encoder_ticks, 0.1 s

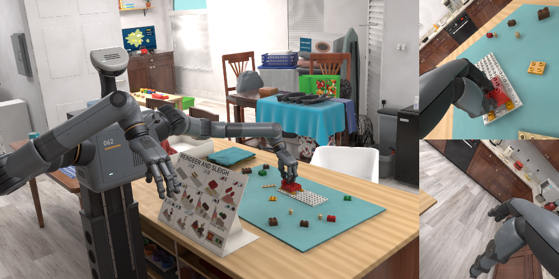R joints 75 67 -39 115 -108 97 -122, 494 -103 409, 0 0 -100, 100 0 0, 96, tips 17 -13 122, 29 106 123, 6 107 125, -18 107 121. L joints -39 55 45 68 104 -69 -66, 182 742 62, 4 -6 -100, -100 7 -5, 10, tips 16 -33 123, 25 -59 125, 6 -60 123, -14 -43 56. Torso joints 756. Base. Camera 1435 -651 862, -76 58 -30, 63 77 -8
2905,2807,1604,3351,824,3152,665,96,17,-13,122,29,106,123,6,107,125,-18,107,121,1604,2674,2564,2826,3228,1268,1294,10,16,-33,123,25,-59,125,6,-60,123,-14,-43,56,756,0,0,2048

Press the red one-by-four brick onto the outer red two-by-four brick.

2909,2800,1600,3347,820,3154,667,96,17,-13,122,29,106,124,6,107,125,-18,107,121,1623,2675,2550,2800,3225,1267,1281,0,21,-61,112,24,-43,119,6,-49,118,-13,-43,56,755,0,0,2048
